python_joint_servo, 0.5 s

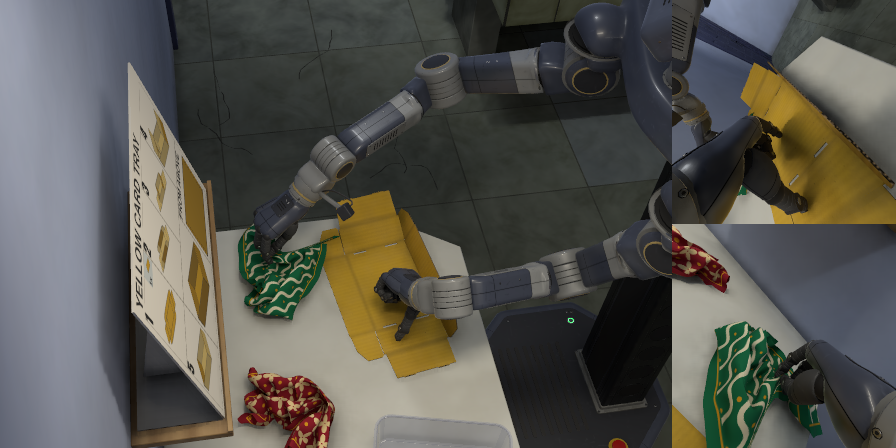R joints 21 67 -77 54 55 -40 13, 705 -89 34, 16 7 -99, 91 38 17, 0, tips 14 55 119, 23 59 126, 5 41 118, -10 43 56, -22 41 51. L joints -50 32 61 95 13 -97 -102, 492 62 13, 38 1 -93, -4 100 -1, 68, tips 15 11 122, 15 -100 125, 6 -44 75, -10 -40 67, -22 -39 60. Torso joints 530. Base. Camera 765 977 1484, -11 -61 -79, -99 16 1
right.servo_j([0.375, 1.166, -1.348, 0.942, 0.955, -0.699, 0.225])
right.gripper.move(0.000)
right.move_thumb(0.014, 0.055, 0.119)
right.move_index(0.023, 0.059, 0.126)
right.move_middle(0.005, 0.041, 0.118)
right.move_ring(-0.010, 0.043, 0.056)
right.move_little(-0.022, 0.041, 0.051)
left.servo_j([-0.869, 0.557, 1.057, 1.664, 0.224, -1.693, -1.777])
left.gripper.move(0.068)
left.move_thumb(0.015, 0.011, 0.122)
left.move_index(0.015, -0.100, 0.125)
left.move_middle(0.006, -0.044, 0.075)
left.move_ring(-0.010, -0.040, 0.067)
left.move_little(-0.022, -0.039, 0.060)
torso.move(0.530)
base.move(0.000, 0.000, 0.000)

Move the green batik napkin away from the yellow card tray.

right.servo_j([0.412, 1.134, -1.361, 0.997, 0.910, -0.696, 0.257])
right.move_thumb(0.018, 0.062, 0.114)
right.move_index(0.021, 0.046, 0.121)
right.move_middle(0.006, 0.047, 0.120)
right.move_ring(-0.010, 0.042, 0.058)
right.move_little(-0.021, 0.041, 0.051)
left.servo_j([-0.861, 0.544, 1.047, 1.606, 0.202, -1.684, -1.806])
left.gripper.move(0.053)
left.move_thumb(0.019, 0.008, 0.123)
left.move_index(0.031, -0.092, 0.128)
left.move_middle(0.006, -0.043, 0.075)
left.move_little(-0.021, -0.038, 0.060)
torso.move(0.529)
